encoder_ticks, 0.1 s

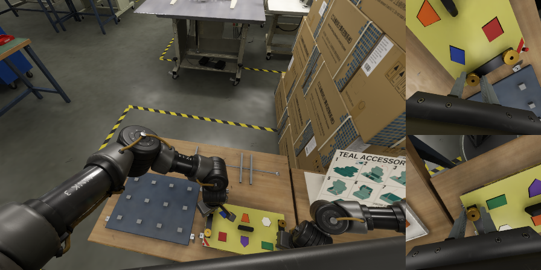R joints 24 57 -87 124 -52 -56 160, 175 -316 44, 0 0 -100, 42 91 0, 32. L joints 65 -15 -122 77 -61 -19 -149, 336 -64 44, 0 0 -100, -44 90 0, 33. Torso joints 935. Base. Head -6 52. Camera 125 -8 817, 62 -6 -78, -10 -100 0
2316,2700,1056,3458,1458,1411,3863,32,2783,1872,657,2929,1359,1837,358,33,935,0,0,2048,1983,2634

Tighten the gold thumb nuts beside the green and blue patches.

2316,2698,1057,3458,1453,1410,3884,37,2786,1873,654,2932,1361,1837,347,37,935,0,0,2048,1984,2634
